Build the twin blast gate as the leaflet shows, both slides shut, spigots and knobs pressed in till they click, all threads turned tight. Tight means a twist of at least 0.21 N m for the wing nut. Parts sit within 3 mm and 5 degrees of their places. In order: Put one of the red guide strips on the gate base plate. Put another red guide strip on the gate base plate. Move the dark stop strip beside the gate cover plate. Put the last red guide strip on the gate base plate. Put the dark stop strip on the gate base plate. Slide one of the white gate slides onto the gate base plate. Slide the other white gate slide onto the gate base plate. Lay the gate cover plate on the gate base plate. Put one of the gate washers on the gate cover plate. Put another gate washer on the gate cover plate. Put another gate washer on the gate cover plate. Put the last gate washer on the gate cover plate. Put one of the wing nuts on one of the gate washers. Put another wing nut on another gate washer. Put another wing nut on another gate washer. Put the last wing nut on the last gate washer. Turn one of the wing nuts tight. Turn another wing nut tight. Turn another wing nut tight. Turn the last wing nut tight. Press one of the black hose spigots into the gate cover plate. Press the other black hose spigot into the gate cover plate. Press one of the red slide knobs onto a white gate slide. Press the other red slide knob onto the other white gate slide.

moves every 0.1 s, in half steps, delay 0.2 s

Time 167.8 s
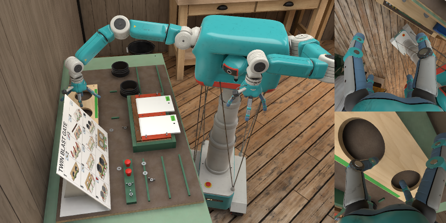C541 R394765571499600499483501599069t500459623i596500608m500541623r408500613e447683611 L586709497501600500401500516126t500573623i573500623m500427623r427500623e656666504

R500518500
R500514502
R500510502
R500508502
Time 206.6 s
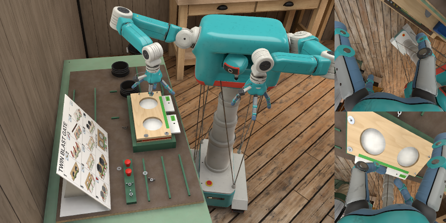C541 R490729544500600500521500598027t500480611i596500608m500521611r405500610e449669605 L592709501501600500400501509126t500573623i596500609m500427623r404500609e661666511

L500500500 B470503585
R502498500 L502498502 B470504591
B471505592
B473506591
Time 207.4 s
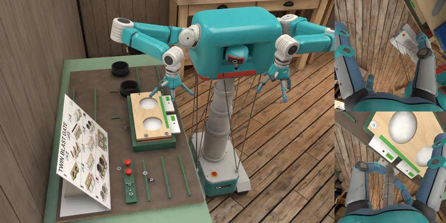C541 R511729535501600500489500599027t500480611i596500608m500521611r405500610e453670580 L622709528500600500403500477126t500573623i596500609m500427623r404500609e684666559

R496498502 B510513510
R498498500 L498498496 B525513488
B538511461
B549509446
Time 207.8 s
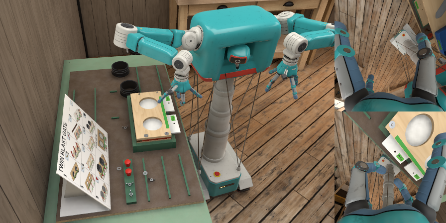C541 R520729527501600500479501598027t500480611i596500608m500521611r405500610e459669566 L632709530500600500405500468126t500573623i596500609m500427623r404500609e691666570

R496500502 L496498500 B556507439
B560504437
L500500498 B559503437
B552501444
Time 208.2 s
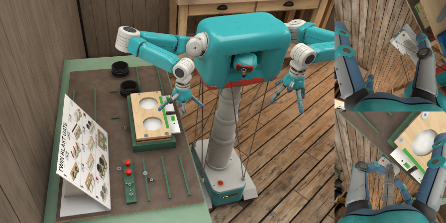C541 R520729512501600500486500599027t500480611i596500608m500521611r405500610e462668556 L631709507500600500403500475126t500573623i596500609m500427623r404500609e693666546

B543500456
B530498471
R500496506 L502494508 B515497483
B505497491
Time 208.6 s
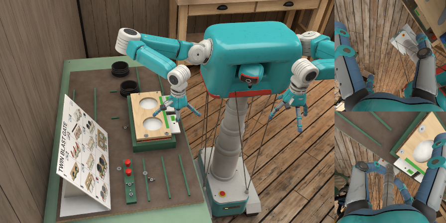C541 R515729502501600500498500600027t500480611i596500608m500521611r405500610e462668552 L625710483500600501401501486126t500573623i596500609m500427623r404500609e690666514

R498496506 L502494508 B500496495
B499496490
B499495484
L498498502 B498495479
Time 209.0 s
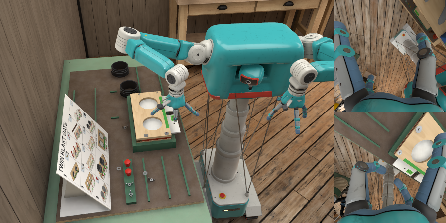C541 R513729503501600500501500600027t500480611i596500608m500521611r405500610e462668554 L622709482500600500401500490126t500573623i596500609m500427623r404500609e689666507

B497494474
L498496504 B497493468
B497492462
R498498500 B497492458
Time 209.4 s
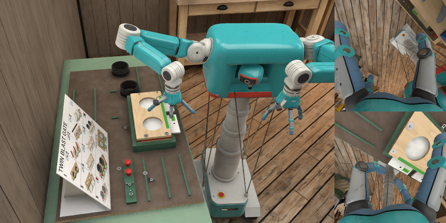C541 R509729510500600500507500600027t500480611i596500608m500521611r405500610e461668562 L617709481500600500400500496126t500573623i596500609m500427623r404500609e685666503

B497491452
B497489448
R500498502 B497488443
L498498500 B497486437
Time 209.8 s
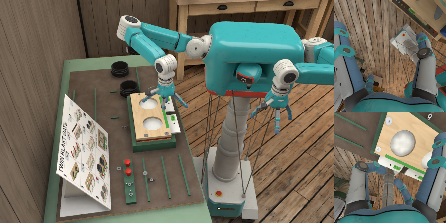C541 R502729523500600500519500598027t500480611i596500608m500521611r405500610e461668579 L606709482500600500400500507126t500573623i596500609m500427623r404500609e677666496

B498485434
B498483430
B498482426
R500498502 B499480422
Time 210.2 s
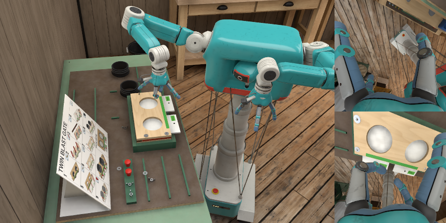C541 R495729542500600500535500594027t500480611i596500608m500521611r405500610e464668604 L590709485501600500403500524126t500573623i596500609m500427623r404500609e663666488

B499478418
B499476419
L500498502 B498474419
B498472416
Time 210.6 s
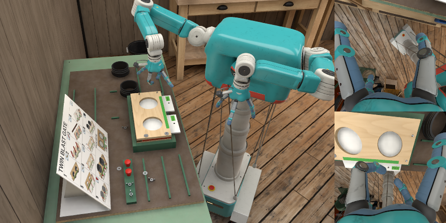C541 R490729568500600500554500584027t500480611i596500608m500521611r405500610e473667635 L571709491501600500410501544126t500573623i596500609m500427623r404500609e643666479

B498470413
B497468413
R500498502 L500498500 B497465417
B496462415
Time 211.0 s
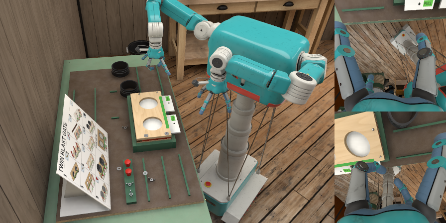C541 R491729597500600500573500568027t500480611i596500608m500521611r405500610e490667666 L550709503501600500424501565126t500573623i596500609m500427623r404500609e618666473

B497460414
B497456422
B496454423
B495451426
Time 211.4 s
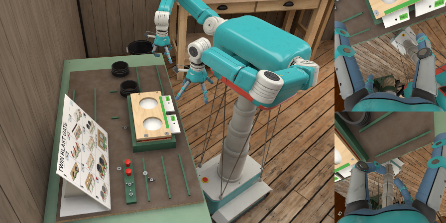C541 R499729627500600499589500547027t500480611i596500608m500521611r405500610e517667693 L532709521501600500444501583126t500573623i596500609m500427623r404500609e590666474

B494449421
R500498502 B494447412
B494444415
L500498502 B495441430
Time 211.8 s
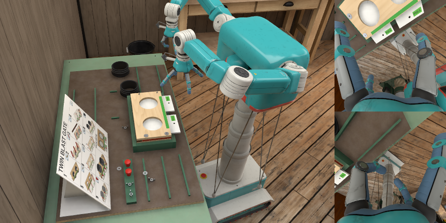C541 R514729651500600500597500523027t500480611i596500608m500521611r405500610e546667710 L519709540500600500466500594126t500573623i596500609m500427623r404500609e565666480

B495438437
R500496498 B494436439
B494433443
B493432432
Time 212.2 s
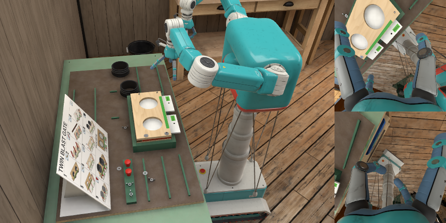C541 R534729673500600500600500497027t500480611i596500608m500521611r405500610e583667722 L510709564500600500492500600126t500573623i596500609m500427623r404500609e536666496

B493431409
R506498504 L506496504 B495429403
B499427404
B503426412
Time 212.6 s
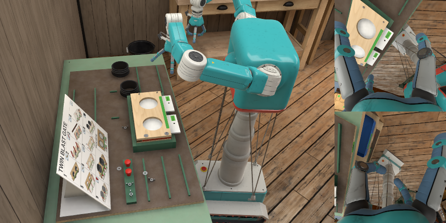C541 R550729682500600500599500483027t500480611i596500608m500521611r405500610e604667723 L511709577500600500506500600126t500573623i596500609m500427623r404500609e527666506

R500498500 B508423444
R494498498 B508422464
B506421467
B504419472
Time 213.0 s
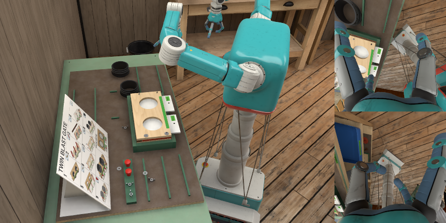C541 R577729694500600499590500457027t500480611i596500608m500521611r405500610e642666718 L511709604500600499532501595126t500573623i596500609m500427623r404500609e508666531

R502498502 L502496500 B503417478
B503416481
R498498500 B503415484
B502414489
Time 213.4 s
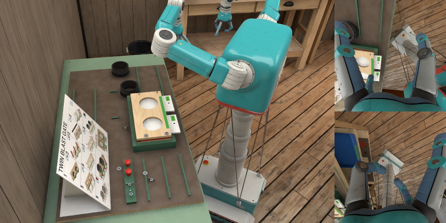C541 R591729697499600500583500445027t500480611i596500608m500521611r405500610e660667712 L513709617500600499545501589126t500573623i596500609m500427623r404500609e500666546

B502412495
B501412492
B501412487
B501412486
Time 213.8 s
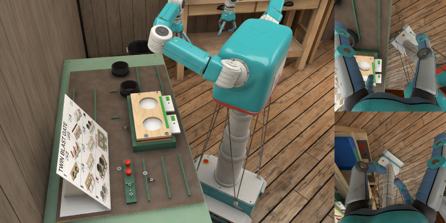C541 R596729698500600500580500440027t500480611i596500608m500521611r405500610e667668709 L514709623500600499550501586126t500573623i596500609m500427623r404500609e496666553

B502411496
hold
hold
R502496496 L504496494
